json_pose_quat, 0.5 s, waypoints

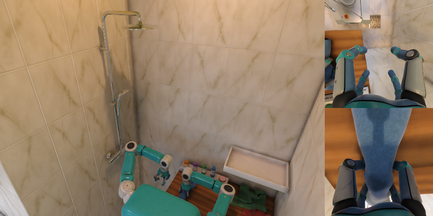R 391 -13 13, 0 1 -100, -78 -63 -1, 38, tips 0 -31 122, 21 0 120, 0 21 120, -22 0 120. L 338 171 120, 1 20 -98, -70 70 14, 72, tips 0 43 123, 43 0 123, 0 -43 123, -42 0 123. Base. Camera -615 -357 1357, 77 42 -49, 47 -88 0
{"right": {"position": [0.391, -0.013, 0.013], "rotation": [0.005, -0.903, 0.430, 0.000], "gripper": 0.038, "thumb": [0.000, -0.031, 0.122], "index": [0.021, 0.000, 0.120], "middle": [0.000, 0.021, 0.120], "ring": [-0.022, 0.000, 0.120]}, "left": {"position": [0.338, 0.171, 0.120], "rotation": [0.042, -0.374, 0.922, 0.094], "gripper": 0.072, "thumb": [0.000, 0.043, 0.123], "index": [0.043, 0.000, 0.123], "middle": [0.000, -0.043, 0.123], "ring": [-0.042, 0.000, 0.123]}, "base": [0.000, 0.000, 0.000]}

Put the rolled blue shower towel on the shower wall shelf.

{"right": {"position": [0.391, -0.013, 0.020], "gripper": 0.039, "thumb": [0.000, -0.031, 0.123], "index": [0.023, 0.000, 0.123], "middle": [0.000, 0.021, 0.123], "ring": [-0.022, 0.000, 0.123]}, "left": {"ring": [-0.043, 0.000, 0.123]}}
